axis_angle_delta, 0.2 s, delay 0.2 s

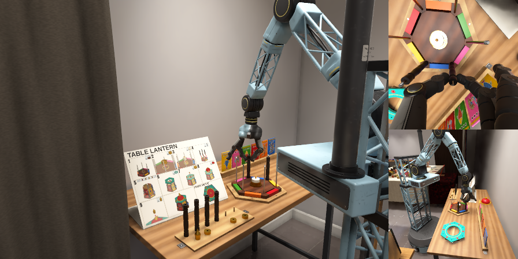R 660 80 938, 2 3 -100, 57 82 4, 12, tips 0 -20 175, 30 98 176, 0 15 178, -30 104 173. Base. Camera -551 699 1377, 94 -26 -21, -27 -96 -2

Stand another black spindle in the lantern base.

position: 0.0 0.0 -0.1; gripper: 2.1; thumb: 0.0 -0.6 0.0; index: 0.0 0.2 -0.1; middle: 0.0 0.6 0.0; ring: 0.0 0.3 -0.2
base: 0.0 0.0 0.0
